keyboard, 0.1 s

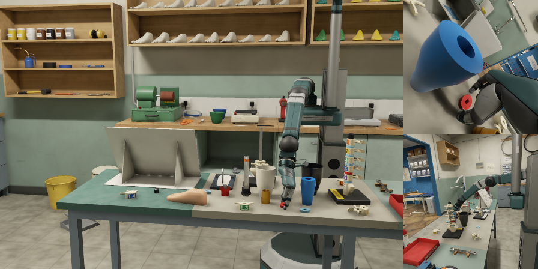R 320 531 1411, -20 98 2, -8 0 -100, 33, tips 15 14 124, 15 80 125, 6 44 74. Base. Camera 546, 0 18 98, 100 0 0

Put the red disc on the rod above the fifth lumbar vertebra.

> x4 thumb 0 6 0 index 0 -5 0
